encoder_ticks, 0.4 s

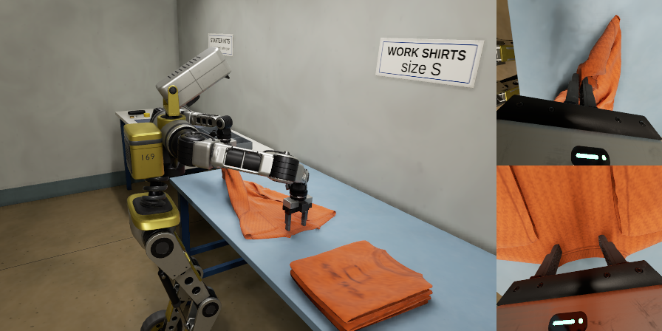R joints 85 44 -111 92 -95 66 -49, 459 -233 14, 0 0 -100, 99 14 0, 70. L joints 69 64 -74 129 81 -94 -19, 336 232 128, 0 0 -100, 99 13 0, 4. Torso joints 418. Base. Camera -261 -1297 724, 40 85 -34, 91 -42 2
3013,2553,784,3090,972,2794,1491,70,2829,2772,1209,3514,2968,982,1835,4,418,0,0,2048

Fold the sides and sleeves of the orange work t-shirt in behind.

3028,2631,751,3145,954,2769,1523,70,2859,2695,1184,3469,2966,973,1819,0,418,0,0,2093
